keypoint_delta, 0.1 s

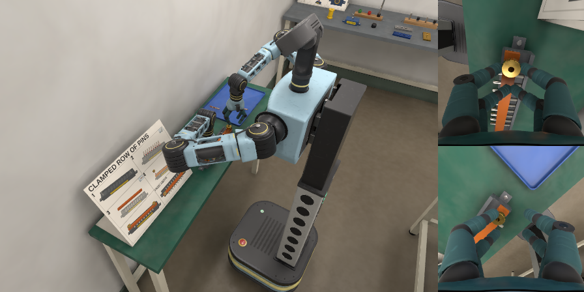R 81 1040 1193, -4 100 -1, 97 4 22, 36, tips 19 -26 131, 19 26 131, -19 26 131, -19 -26 131. L -47 1072 990, 0 100 0, -95 0 32, 22, tips 19 19 131, 19 -19 131, -19 -6 127, -19 6 127. Base. Camera 1134, 0 72 70, 100 -1 0

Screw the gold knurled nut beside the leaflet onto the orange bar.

R484504478505502492510499509i500500500m500500500r500500500 L509500493525501509476501490t500487495i500520492m500507496r500493496
